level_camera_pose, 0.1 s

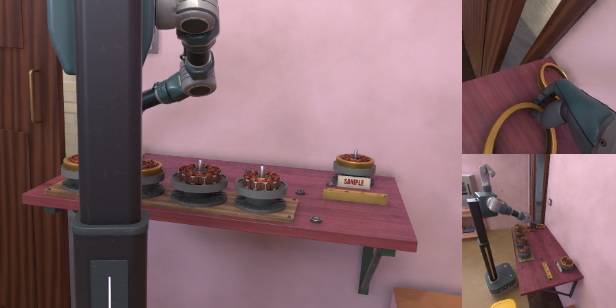R -377 461 1666, 0 100 0, -22 0 98, 4, tips 15 36 124, 23 56 125, 6 56 125, -10 40 59, -21 40 53. Base. Camera 478, 1 24 97, 100 -4 0
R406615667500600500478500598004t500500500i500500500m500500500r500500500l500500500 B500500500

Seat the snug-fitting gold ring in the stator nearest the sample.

R406614667500600498478502598000t502519492i499490496m499491495r500501499l500501499
